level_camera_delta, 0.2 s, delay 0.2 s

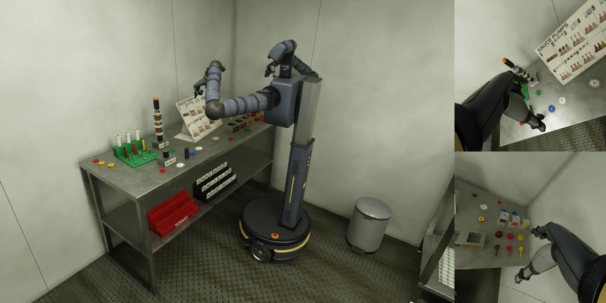R 344 429 2115, 0 100 0, -46 0 89, 96, tips 15 -12 123, 21 106 124, 4 106 125, -13 107 122, -28 104 102. L -138 449 1561, 0 100 0, 84 0 -54, 72, tips 15 12 123, 16 -106 124, 6 -43 74, -10 -40 66, -21 -39 60. Base. Camera 1613, 1 46 89, 100 -2 0

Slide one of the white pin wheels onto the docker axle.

R501500500500500500500t500500500 L501499500500500500499t500500500i500500500m500500501r500500500l500500500 B500500360
